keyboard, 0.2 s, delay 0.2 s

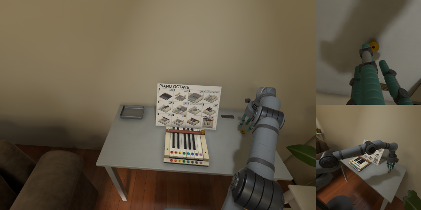R 584 742 620, 10 99 12, -66 16 -73, 43. Base. Camera 800, 0 67 75, 100 0 0

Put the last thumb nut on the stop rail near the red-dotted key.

> f5 s2 e1
